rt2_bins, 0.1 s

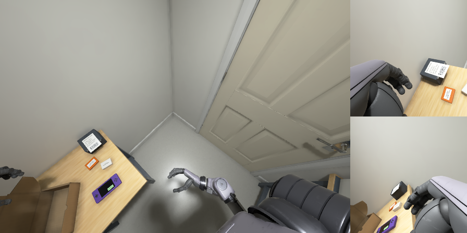R 229 -33 135, 17 97 -17, 98 -17 0, 50, tips 15 14 124, 23 79 126, 5 80 125, -14 80 122, -35 80 109. L 523 436 351, -6 3 -100, -96 26 6, 68, tips 15 -5 125, 24 -88 125, 5 -88 125, -15 -89 122, -37 -89 109. Base. Head -34 60. Camera 216 -38 821, 42 -28 -86, -55 -83 0

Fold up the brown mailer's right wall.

0 128 128 128 128 128 128 122 128 128 128 128 128 128 128 128 128 128 128 128 128 128 128 128 128 128 128 128 128 72 128 128 128 128 128 128 128 128 128 128 128 128 128 128 128 128 124 128 128 128
